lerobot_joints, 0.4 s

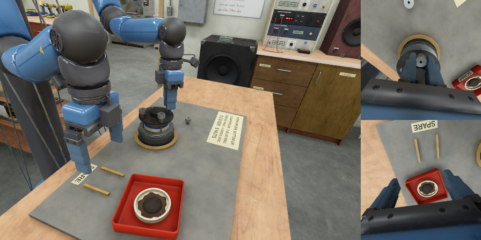R joints 25 10 103 0 -113 -16, 450 -386 1005, 0 0 -100, 16 99 0, 94. L joints -35 33 65 0 -98 -112, 531 -99 989, 0 0 -100, 54 -84 0, 22. Torso joints 825. Base. Camera 655 -673 1287, -12 84 -52, 98 18 7
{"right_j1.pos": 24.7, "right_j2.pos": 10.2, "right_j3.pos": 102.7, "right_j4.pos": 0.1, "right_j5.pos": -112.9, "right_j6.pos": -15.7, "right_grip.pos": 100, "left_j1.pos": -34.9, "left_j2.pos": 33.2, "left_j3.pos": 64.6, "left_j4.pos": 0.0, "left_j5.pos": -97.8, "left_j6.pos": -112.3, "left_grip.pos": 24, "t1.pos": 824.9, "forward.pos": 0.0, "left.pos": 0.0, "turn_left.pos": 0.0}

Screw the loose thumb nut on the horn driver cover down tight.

{"right_j1.pos": 24.7, "right_j2.pos": 10.2, "right_j3.pos": 102.7, "right_j4.pos": 0.1, "right_j5.pos": -112.9, "right_j6.pos": -15.7, "right_grip.pos": 100, "left_j1.pos": -34.9, "left_j2.pos": 33.2, "left_j3.pos": 64.6, "left_j4.pos": 0.0, "left_j5.pos": -97.7, "left_j6.pos": -112.7, "left_grip.pos": 40, "t1.pos": 824.9, "forward.pos": -0.1, "left.pos": 0.0, "turn_left.pos": 0.0}
